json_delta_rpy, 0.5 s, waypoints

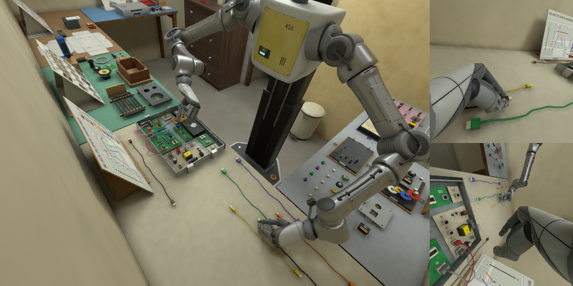R 574 -49 199, 65 17 -74, -26 97 -1, 15, tips 15 29 134, 16 73 136, 7 47 80, -11 43 71. L 544 435 22, 0 -70 -71, -100 1 -1, 0, tips 16 -38 135, 17 -60 136, 7 -47 69, -11 -46 60. Base. Camera 896 491 760, -47 -48 -74, -77 63 7

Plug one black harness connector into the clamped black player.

{"right": {"position": {"x": -0.5, "y": -0.2, "z": 0.7}, "grip": 0.15, "thumb": {"thumb_x": 0.3, "thumb_y": -0.6, "thumb_z": 0.7}, "index": {"index_x": -0.2, "index_y": -0.2, "index_z": 0.0}, "middle": {"middle_x": -0.1, "middle_y": 0.2, "middle_z": 0.0}, "ring": {"ring_x": 0.0, "ring_y": -0.1, "ring_z": -0.1}}, "left": {"position": {"x": -0.6, "y": -17.0, "z": 74.1}, "rotation": {"roll": 7.2, "pitch": -6.6, "yaw": -11.2}, "thumb": {"thumb_x": 4.0, "thumb_y": -35.1, "thumb_z": -16.0}, "index": {"index_x": 7.1, "index_y": 36.0, "index_z": -19.2}, "middle": {"middle_x": 0.0, "middle_y": -0.6, "middle_z": -1.1}, "ring": {"ring_x": 0.0, "ring_y": -0.1, "ring_z": -0.3}}, "base": {"forward": 0.1, "left": -0.1, "turn_left": 0.0}}
